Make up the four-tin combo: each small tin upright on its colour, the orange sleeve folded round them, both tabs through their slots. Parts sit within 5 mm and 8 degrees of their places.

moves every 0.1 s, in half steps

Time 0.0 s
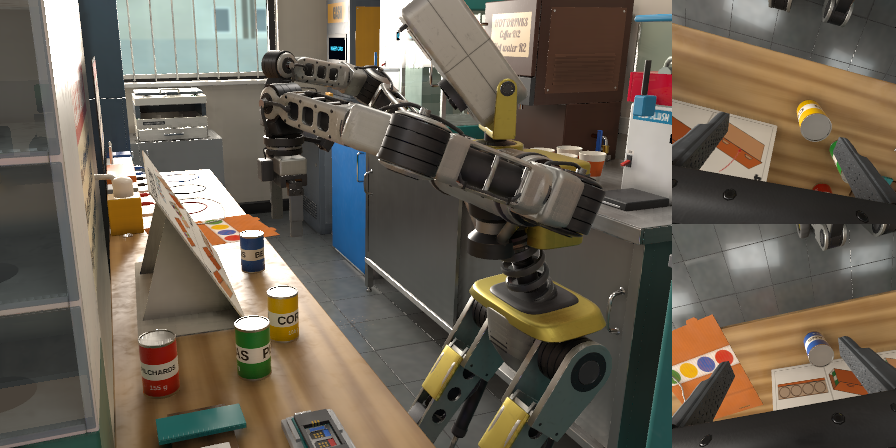C517 R468572610500600500535500406110e521533657 L477584521500600500535500406110e526539470

hold
B500500497
B500500491
B500500481
B500500471
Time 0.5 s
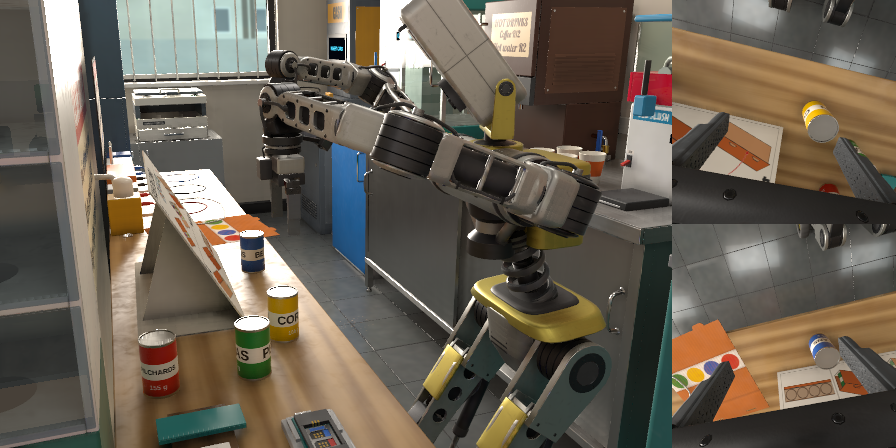C517 R470572614500600500532500405110e524533658 L476584525500600500532500405110e524539471

R500500502 L500500502 B500500461
B500500453
L500500502 B500500446
R502500502 B500500439
B500500432
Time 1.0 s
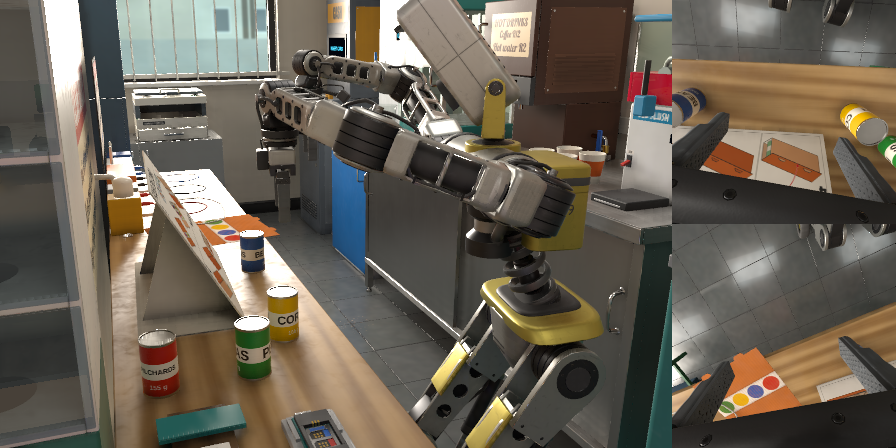C517 R485572636500600500512500401110e545533667 L473584547500600500513500401110e511539483

L500500502 B500500427
B500500423
B500500420
B500500419
R500500502 B500500418
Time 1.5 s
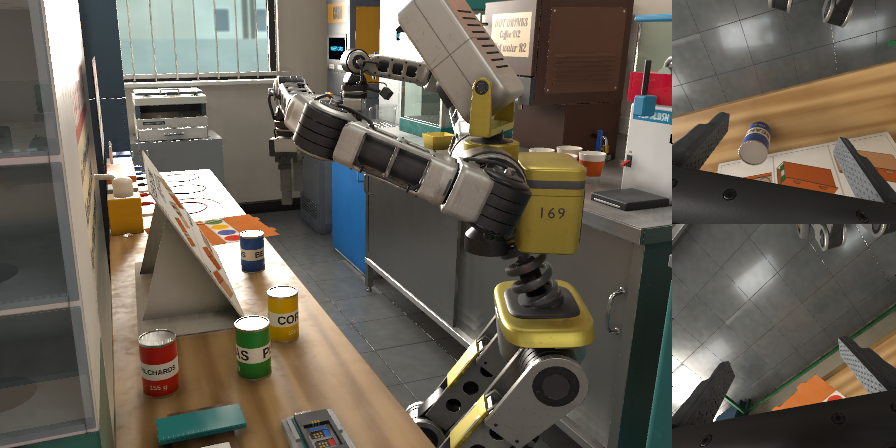C517 R514572660500600500483500401110e580533674 L477584580500600500483500401110e495539507

B500500419
B500500420
B500500423
B500500427
R500500498 B500500433
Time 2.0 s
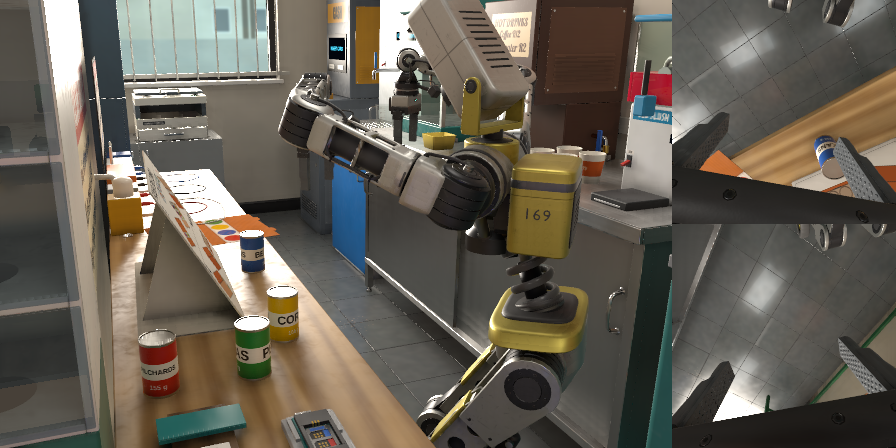C517 R549572676500600500456500410110e616533669 L490584609500600500456500410110e486539535

B500500439
B500500446
B500500454
R498500500 B500500463
L498500498 B500500472
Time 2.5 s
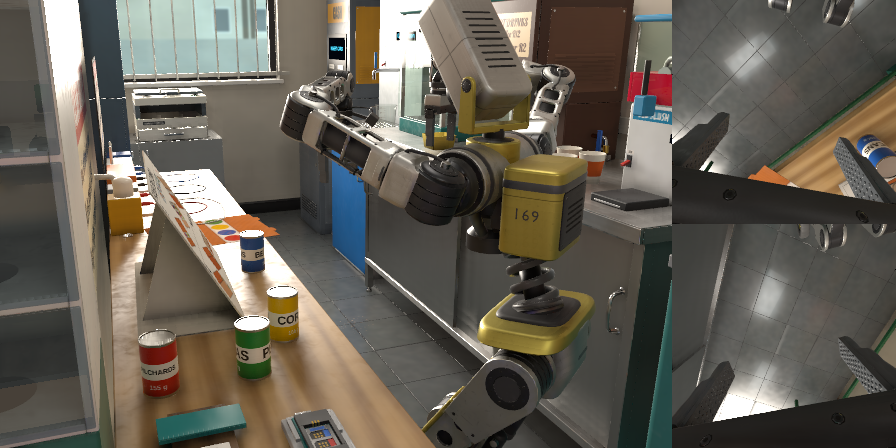C517 R571573680500600500441500420110e638533661 L502584624500600500441500419110e485539554

B500500481
B500500491
R498500498
hold
hold
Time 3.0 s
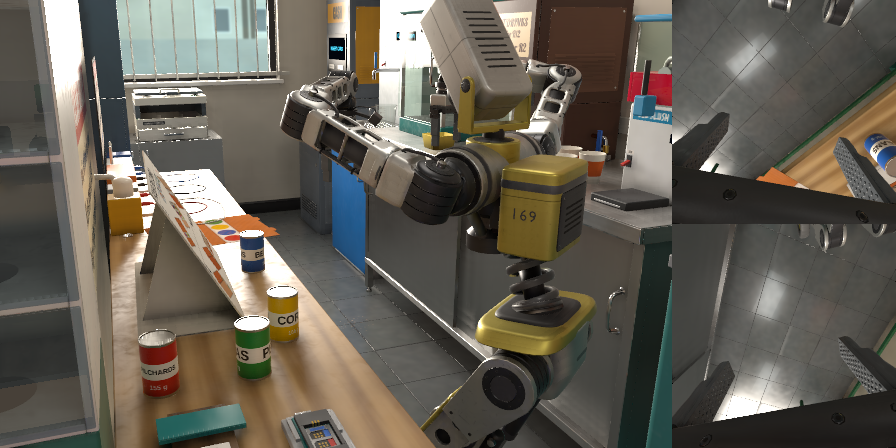C517 R574573680500600500439500421110e641533659 L503584626500600500439500421110e485539557

L500500500
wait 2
B501500499
B505500492
B512500480
B520499467
R500502502 L501502504 B528499456
